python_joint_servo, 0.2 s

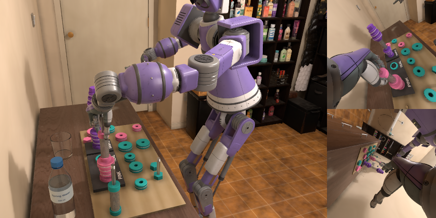R joints -42 56 38 108 -21 59 -14, 329 -353 204, 94 30 -15, -30 95 0, 96, tips 15 -12 123, 21 106 124, 4 106 125, -13 107 122. L joints 99 45 -80 49 119 -79 -79, 579 304 210, 0 0 -100, -22 98 0, 30, tips 14 -23 124, 24 -69 125, 6 -69 125, -11 -43 56. Torso joints 485. Base. Camera 666 1133 677, -30 -85 -42, -95 32 3
right.servo_j([-0.736, 0.973, 0.662, 1.880, -0.360, 1.032, -0.246])
right.gripper.move(0.096)
right.move_thumb(0.015, -0.012, 0.123)
right.move_index(0.021, 0.106, 0.124)
right.move_middle(0.004, 0.106, 0.125)
right.move_ring(-0.013, 0.107, 0.122)
left.servo_j([1.729, 0.791, -1.392, 0.850, 2.073, -1.378, -1.374])
left.gripper.move(0.030)
left.move_thumb(0.014, -0.023, 0.124)
left.move_index(0.024, -0.069, 0.125)
left.move_middle(0.006, -0.069, 0.125)
left.move_ring(-0.011, -0.043, 0.056)
torso.move(0.485)
base.move(0.000, 0.000, 0.000)

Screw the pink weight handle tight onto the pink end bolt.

right.servo_j([-0.735, 0.973, 0.660, 1.878, -0.360, 1.033, -0.247])
left.servo_j([1.709, 0.964, -1.416, 1.191, 1.947, -1.071, -0.869])
left.gripper.move(0.033)
left.move_thumb(0.015, -0.022, 0.124)
left.move_index(0.024, -0.071, 0.125)
left.move_middle(0.006, -0.071, 0.125)
left.move_ring(-0.011, -0.042, 0.056)
